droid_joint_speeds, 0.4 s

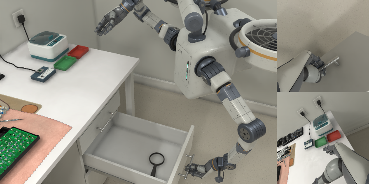R joints 112 77 -59 126 -94 100 -38, 406 -250 650, 67 55 -50, 37 -83 -42, 96, tips 15 -12 123, 21 106 124, 4 106 125, -13 107 122, -28 104 102. L joints -23 63 -65 82 47 35 163, 162 242 65, 70 -71 -10, 7 -7 100, 0, tips 15 -49 121, 20 -61 125, 4 -59 125, -12 -65 122, -28 -66 109. Torso joints 287. Camera 694 990 1253, -27 -74 -62, -93 36 -2

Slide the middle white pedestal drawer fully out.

[0.00, 0.00, 0.00, 0.00, 0.00, 0.00, 0.00, 0.00, 0.000, 0.000, 0.000, 0.000, 0.000, 0.000, 0.000, 0.000, 0.000, 0.000, 0.000, 0.000, 0.000, 0.000, 0.000, 0.01, -0.01, 0.02, 0.03, 0.02, -0.05, -0.02, 0.92, -0.008, 0.073, 0.026, 0.001, -0.056, 0.012, 0.000, -0.036, 0.008, 0.000, -0.028, 0.002, 0.000, -0.022, 0.001, 0.000]
